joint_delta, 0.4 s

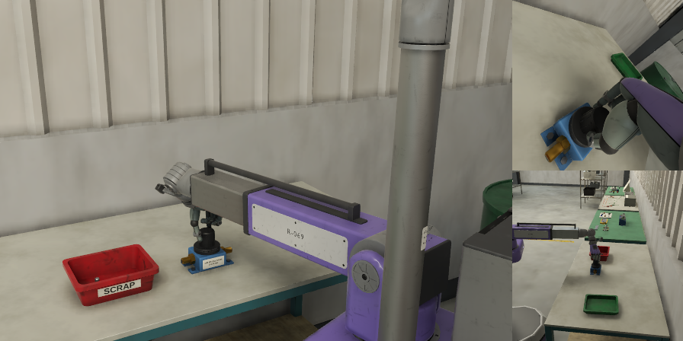R joints 6 88 186 -37 -80 81, 746 -174 92, 1 0 -100, 13 -99 0, 19, tips 8 19 121, 19 72 123, 7 33 70, -8 29 65, -17 31 56. Torso joints 664. Camera -368 817 759, 65 -70 -31, -73 -68 1

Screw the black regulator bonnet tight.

R499515498499485496504t501496500i499504500m500500501r500500501l500500501
